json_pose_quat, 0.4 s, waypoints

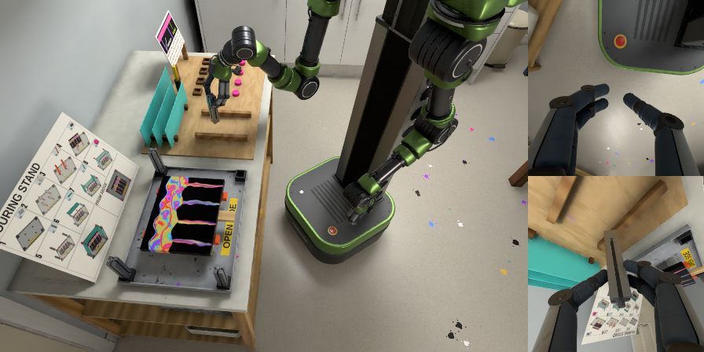R 501 -254 969, 47 16 -87, -23 97 5, 17, tips 0 -16 144, 12 18 146, -12 18 146. L 147 223 532, 5 0 -100, -100 0 -5, 20, tips 0 19 145, 12 -18 146, -12 -18 146. Base. Camera 779 592 1748, -28 -50 -82, -86 51 -2
{"right": {"position": [0.501, -0.254, 0.969], "rotation": [0.252, -0.106, 0.960, 0.053], "gripper": 0.017, "thumb": [0.000, -0.016, 0.144], "index": [0.012, 0.018, 0.146], "middle": [-0.012, 0.018, 0.146]}, "left": {"position": [0.147, 0.223, 0.532], "rotation": [0.016, -0.707, 0.707, -0.016], "gripper": 0.020, "thumb": [0.000, 0.019, 0.145], "index": [0.012, -0.018, 0.146], "middle": [-0.012, -0.018, 0.146]}, "base": [0.000, 0.000, 0.000]}

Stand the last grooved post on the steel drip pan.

{"right": {"position": [0.519, -0.109, 0.977], "rotation": [0.233, -0.330, 0.908, 0.114], "gripper": 0.002, "thumb": [0.000, 0.012, 0.128], "index": [0.012, -0.010, 0.134], "middle": [-0.012, -0.008, 0.135]}, "left": {"thumb": [0.000, 0.020, 0.146], "index": [0.012, -0.018, 0.147], "middle": [-0.012, -0.018, 0.147]}}
